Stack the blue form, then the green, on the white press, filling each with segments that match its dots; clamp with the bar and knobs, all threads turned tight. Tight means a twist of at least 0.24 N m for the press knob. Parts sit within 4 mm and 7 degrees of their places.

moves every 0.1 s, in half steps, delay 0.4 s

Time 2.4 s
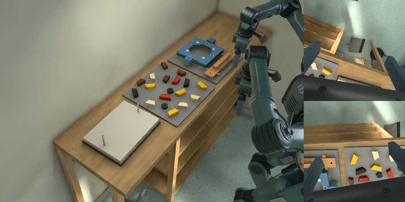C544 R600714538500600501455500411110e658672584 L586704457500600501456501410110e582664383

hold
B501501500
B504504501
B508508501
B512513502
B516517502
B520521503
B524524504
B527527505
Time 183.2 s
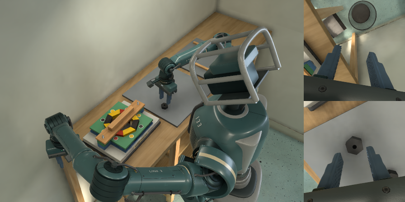C544 R517771526500600500435500576041e583708561 L427738409500600500404500472045e475672353

R500508500500500500460
hold
R500502500
hold
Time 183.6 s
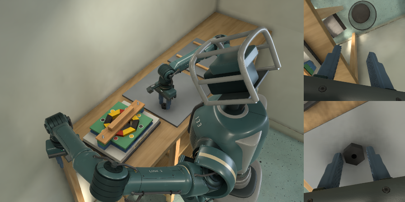C544 R517780526500600500435500576041e582710561 L427738409500600500404500472045e475672353

hold
hold
R500488500
R499472498
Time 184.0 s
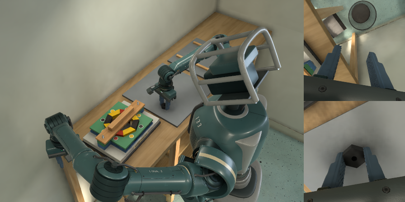C544 R517781526500600500435500576031e582710561 L427738409500600500404500472045e475672353

R498444497500502500500
R492422491
R473408475500504500500
R454408454500506500500
R439414440502508499500
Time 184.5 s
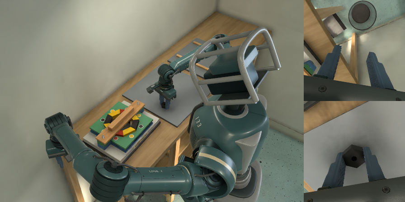C544 R517779526500600500435500576031e582709561 L427738409500600500404500472045e475672353

R431424431499510498500e396466479
R424436424499510498500e388464467
R419446420500512500500e390470459
R416464417500512500500e392476448
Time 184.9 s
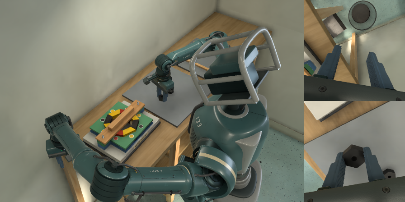C544 R512761521500600500437500578031e576705560 L427738409500600500404500472045e475672353

R411476413498512501500
R411490413499512503500
R409496409501514502500
R410500411500514500500
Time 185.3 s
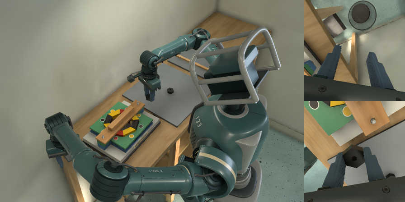C544 R496747506501600500444500583031e552698554 L427738409500600500404500472045e475672353

R411504413498512501500
R415512418499512503500
R420520422501510502500
R433526434501508502500
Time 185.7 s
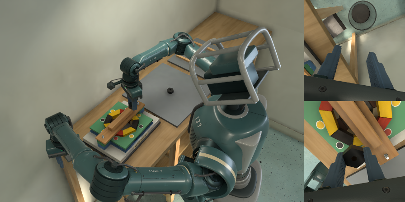C544 R477743487501600500452500588031e530695539 L427738409500600500404500472045e475672353

R446528450499506503500
R466524472
R485520489
R496512498
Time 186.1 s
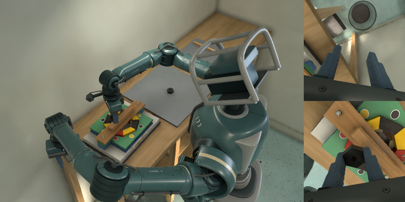C544 R459745469501600500460500592031e515696518 L427738409500600500404500472045e475672353

hold
hold
R494508499
R489514498
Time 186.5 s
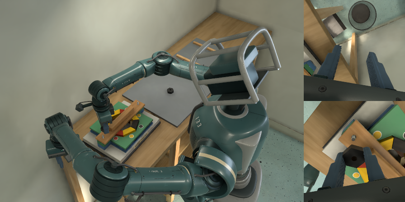C544 R452750461500600500462500593031e511698508 L427738409500600500404500472045e475672353

R486522497
R486524497
R491522497
R496516498
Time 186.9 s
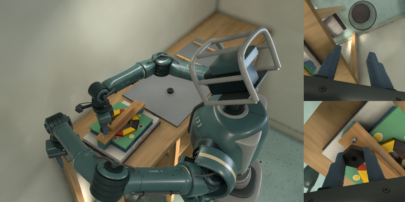C544 R451751461500600500462500593031e510699507 L427738409500600500404500472045e475672353

R500512500
R500510500
R500506500
hold
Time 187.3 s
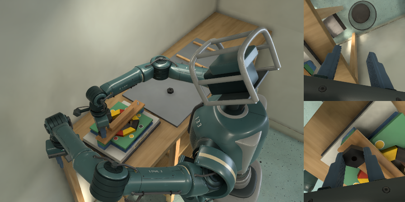C544 R449756460500600500462500593031e509701505 L427738409500600500404500472045e475672353

hold
R500504500
R500508500
R500510500
